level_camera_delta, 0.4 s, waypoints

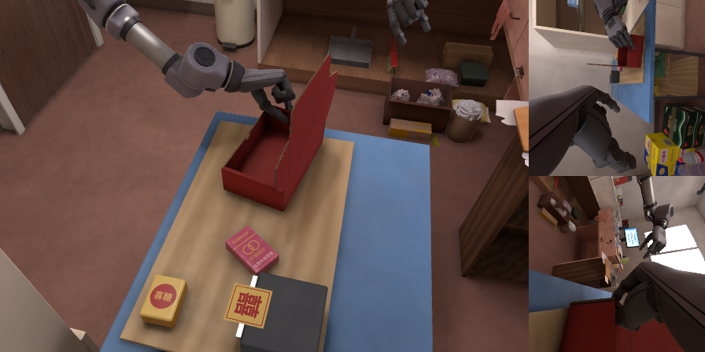R 53 632 740, 57 71 -42, 75 -24 61, 0, tips 14 34 125, 21 52 125, 5 45 63, -12 43 56, -28 40 51. L 346 521 897, 48 67 -57, 70 11 71, 51, tips 15 -2 125, 25 -92 126, 5 -44 74, -11 -40 66, -27 -38 60. Base. Camera 1515, 0 75 66, 100 0 0

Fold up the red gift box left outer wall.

R500500500500500500500t506516495i499489495r500500500l500500500 L500500500t500500499i501500500m500500499r500500499l500500500 B519517462
